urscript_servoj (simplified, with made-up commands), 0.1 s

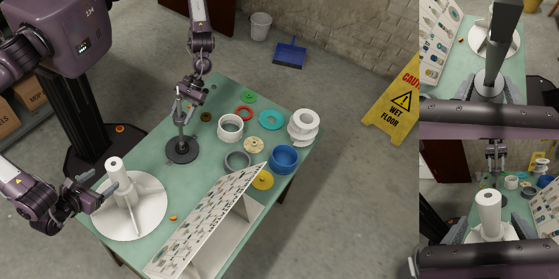R joints 118 75 -138 79 -61 75 -169, 443 -361 977, 0 91 -42, 100 0 0, 81. L joints 93 41 -109 99 -34 25 62, 489 2 914, -5 -71 -70, -100 7 0, 52. Torso joints 699. Base. Camera 954 -664 1915, -26 52 -82, 88 48 2
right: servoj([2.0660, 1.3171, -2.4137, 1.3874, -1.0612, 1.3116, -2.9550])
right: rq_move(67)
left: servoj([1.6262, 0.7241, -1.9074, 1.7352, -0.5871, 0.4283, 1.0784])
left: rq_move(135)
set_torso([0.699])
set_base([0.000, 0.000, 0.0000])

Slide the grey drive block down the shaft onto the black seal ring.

left: servoj([1.5657, 0.7044, -1.9244, 1.6963, -0.5555, 0.4063, 1.0341])
left: rq_move(153)
set_base([0.000, 0.000, 0.0002])
